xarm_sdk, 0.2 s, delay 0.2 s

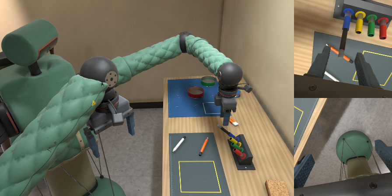R 541 45 330, 0 0 -100, 0 -100 0, 110. L 601 527 159, 0 0 -100, 71 -71 0, 45. Camera 974 -157 759, -67 52 -54, 65 75 -9
right.set_servo_cartesian([541.1, 44.6, 330.2, 179.9, 0.1, 0.0])
right.set_gripper_position(850)
left.set_servo_cartesian([600.5, 526.9, 159.5, 179.9, 0.1, 45.0])
left.set_gripper_position(349)

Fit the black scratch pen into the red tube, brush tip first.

right.set_servo_cartesian([541.2, 44.4, 330.1, 179.9, 0.1, 0.0])
left.set_servo_cartesian([600.8, 528.1, 120.2, 179.9, 0.1, 45.0])
left.set_gripper_position(188)
